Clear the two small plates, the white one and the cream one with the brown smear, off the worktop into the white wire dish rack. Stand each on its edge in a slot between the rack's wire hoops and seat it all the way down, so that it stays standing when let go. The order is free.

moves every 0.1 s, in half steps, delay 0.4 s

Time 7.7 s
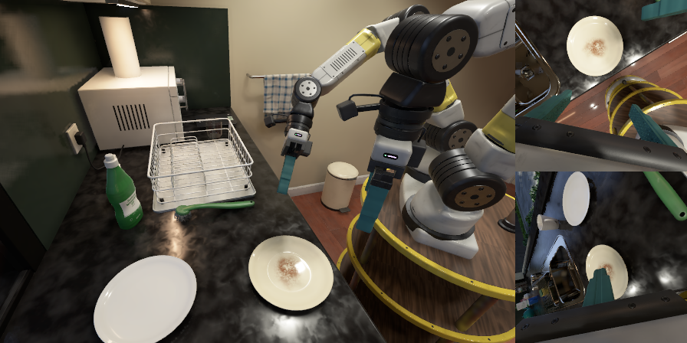C533 R514595367478572434501568573000e600507448 L550575332500600500546500589110e634486348

R518552488486496494500
R510534484492498498500
R504516490
R502504498
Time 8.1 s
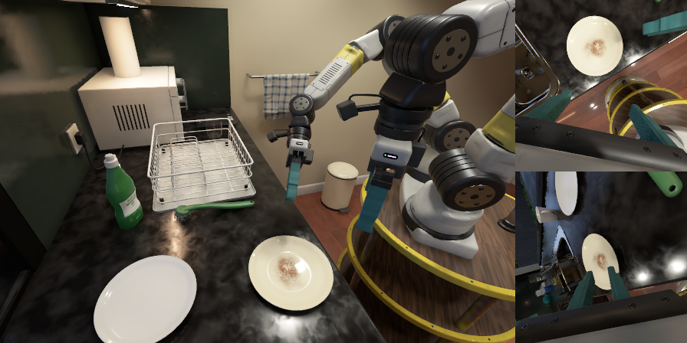C533 R522606369487561422506579561036e592517462 L550575332500600500546500589110e634486348

hold
hold
R502506496
R502516488
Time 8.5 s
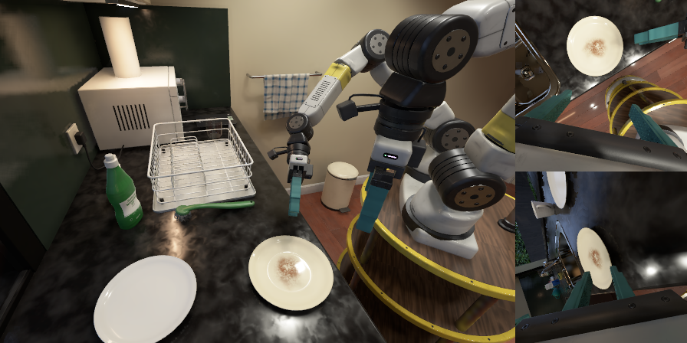C533 R523613367489557419507582557036e589522464 L550575332500600500546500589110e634486348

R500526482
R501532478500500500500
R501536476
R501534476
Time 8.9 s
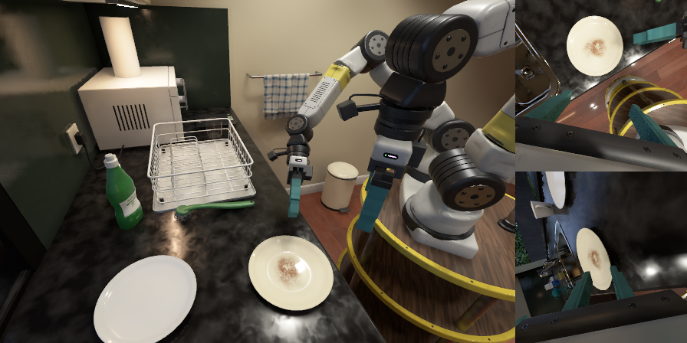C533 R523615366489557419507582557036e587524464 L550575332500600500546500589110e634486348

R499522474
R499510470
R499502472
R501500478
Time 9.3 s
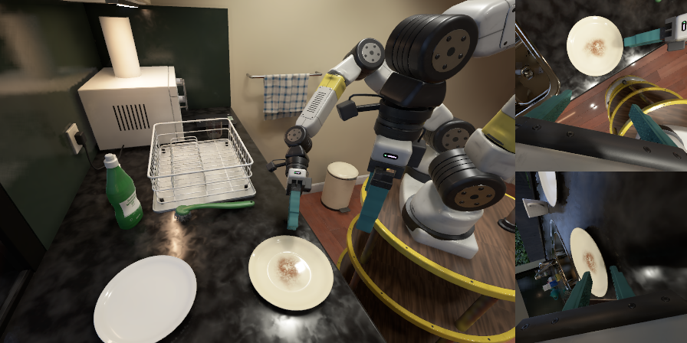C533 R522622360489557419507582557036e582530462 L550575332500600500546500589110e634486348

R500498484
R500498490
hold
hold
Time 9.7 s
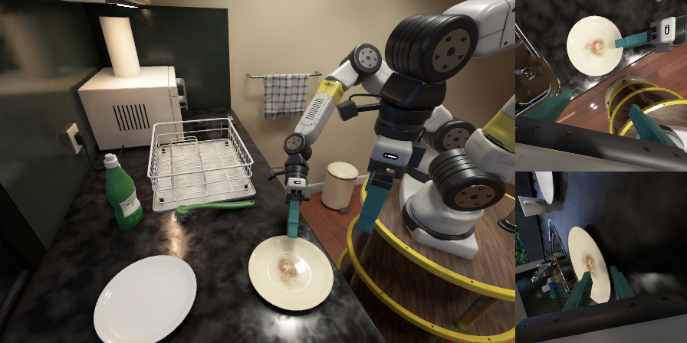C533 R521624354489557419507582557036e580532458 L550575332500600500546500589110e634486348

hold
hold
hold
R504498498
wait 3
R502496500500500500464
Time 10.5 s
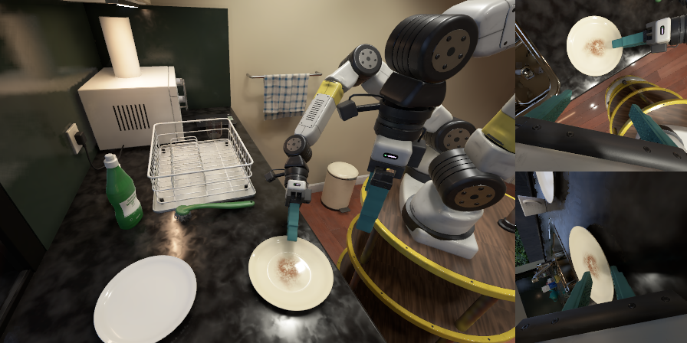C533 R521624353489557419507582557036e580532457 L550575332500600500546500589110e634486348

hold
hold
hold
hold
hold
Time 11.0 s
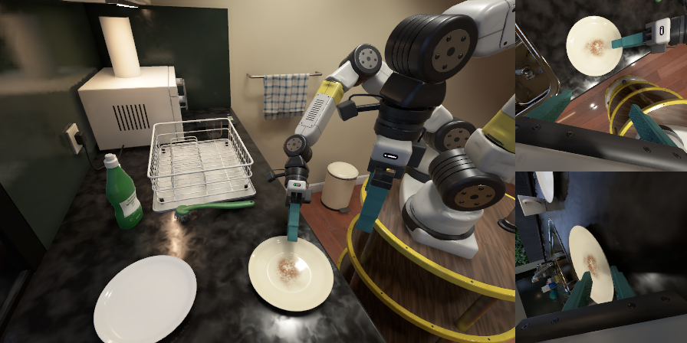C533 R521624353489558419507582557028e580532456 L550575332500600500546500589110e634486348

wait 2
R504480502502500502500
R504460502506502504500
R500438504510502506500
R494418508512502508500
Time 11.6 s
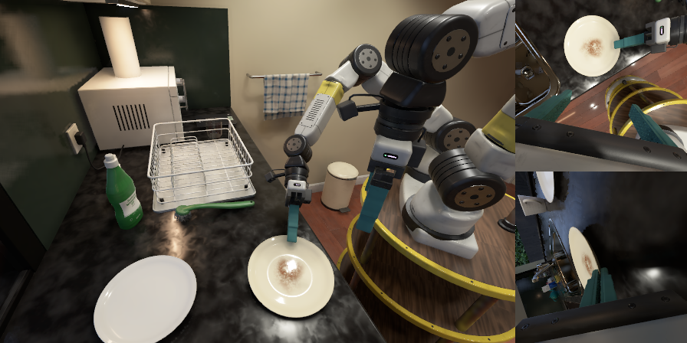C533 R521624353489557419507582557003e580532456 L550575332500600500546500589110e634486348

R483410524516504510500
R471410539518504514500
R459416551520504515500
R450422559522504515500
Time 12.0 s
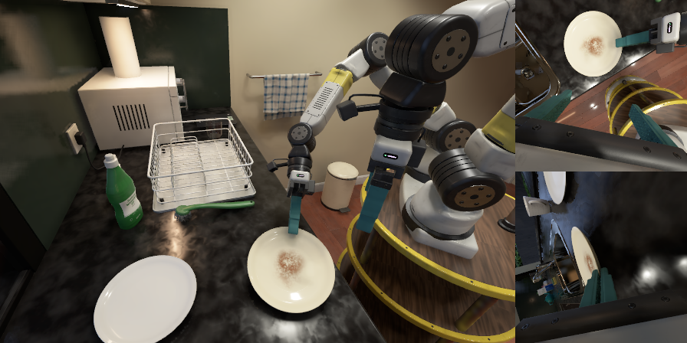C533 R520612354486563424505577563003e588519450 L550575332500600500546500589110e634486348

R448424563522504517500
R448426565520504517500
R448426565520506517500
R446426565522506517500
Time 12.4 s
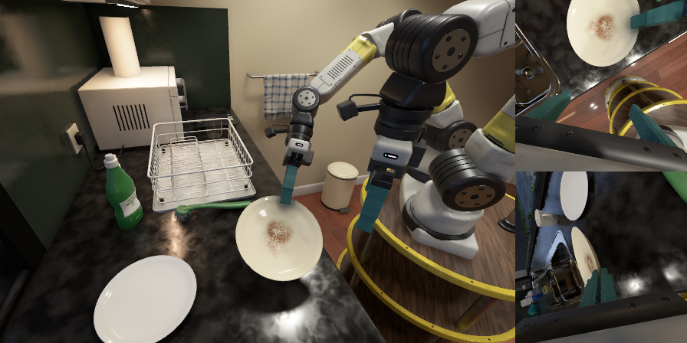C533 R512594364477574436500565576003e599506442 L550575332500600500546500589110e634486348

R444426567522504517500
R444430569522504517500
R442434570524506517500
R440436570524506519500
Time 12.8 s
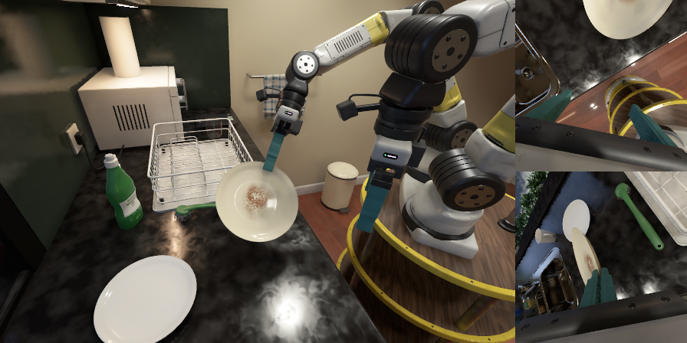C533 R501578379467581451497551586003e605502438 L550575332500600500546500589110e634486348

R438440572524504519500
R436444576524504519500
R434452580526504519500
R432458582526506519500
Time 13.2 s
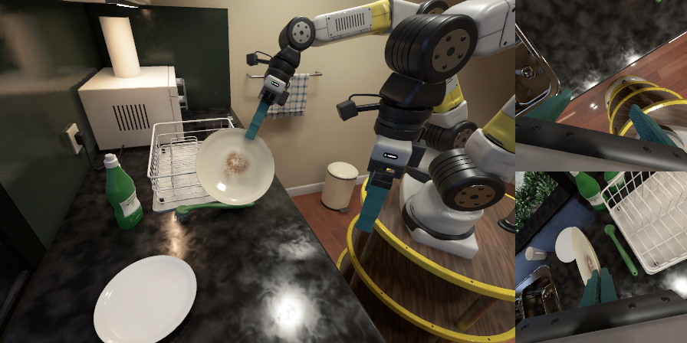C533 R488564394456584469495533594003e604502435 L550575332500600500546500589110e634486348

R430468582526506519500
R428474584526504519500
R428480586527504519500
R428486586527504521500
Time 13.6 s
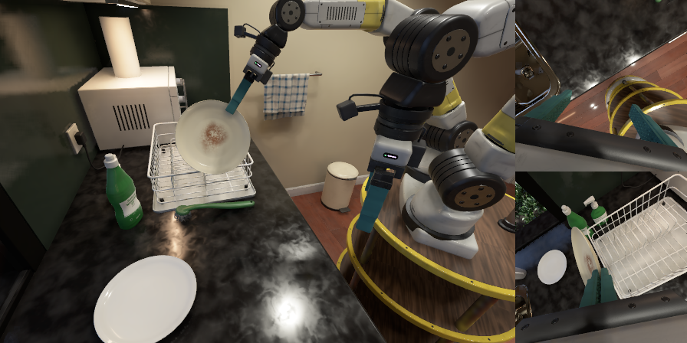C533 R473554412446583488496512599003e597508432 L550575332500600500546500589110e634486348

R428498582527504521500
R434508578527506521500
R452520557522504517500
R475522531514502510500
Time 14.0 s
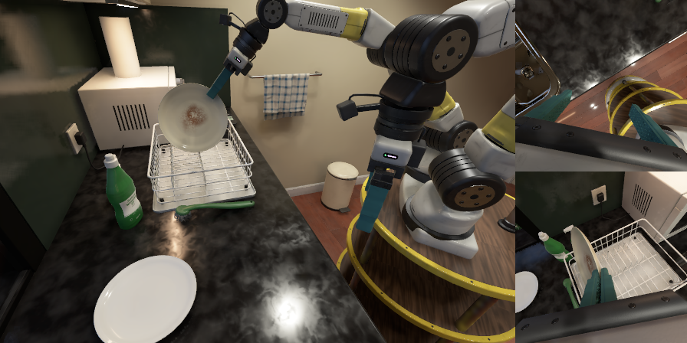C533 R457550430436576507499491600003e587518432 L550575332500600500546500589110e634486348

R492514514506500506500
R500504504502500504500
hold
hold
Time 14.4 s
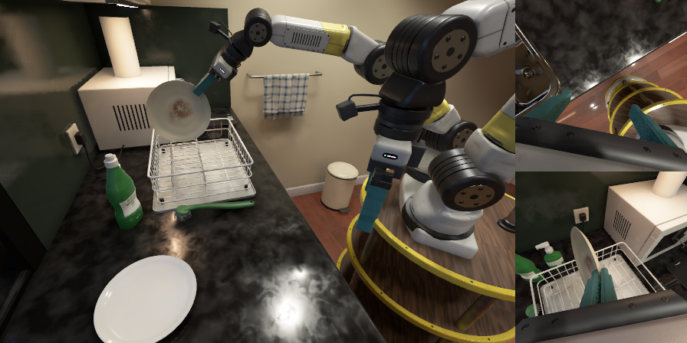C533 R446554443429567521504474597003e582525432 L550575332500600500546500589110e634486348

R508520502498498502500
R510544504496496502500
R510550502
R508548498
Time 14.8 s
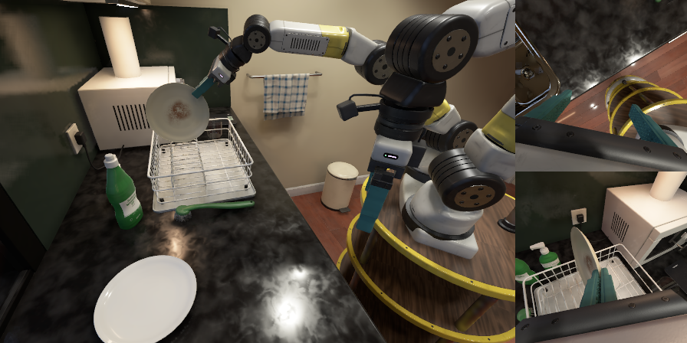C533 R446555444428566522504473596003e582525432 L550575332500600500546500589110e634486348

R508550492
R508552488
R508552488
R506550494
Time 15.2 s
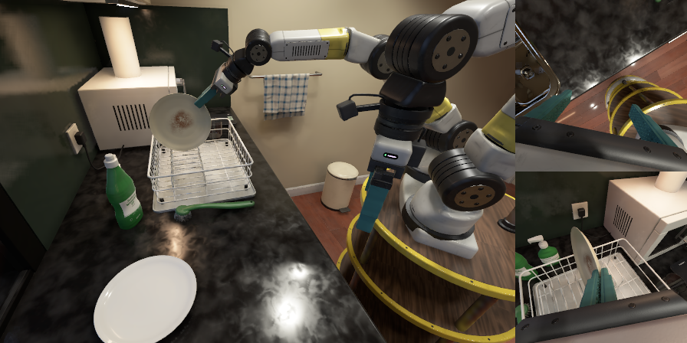C533 R447566444428566519503475597003e585521432 L550575332500600500546500589110e634486348

R504542496
R504532496
R504522498
R504514500
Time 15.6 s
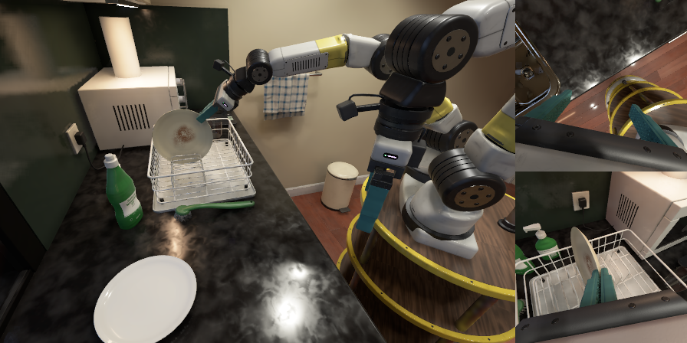C533 R448578442428566519503475597003e585521429 L550575332500600500546500589110e634486348

R504504500
hold
hold
hold
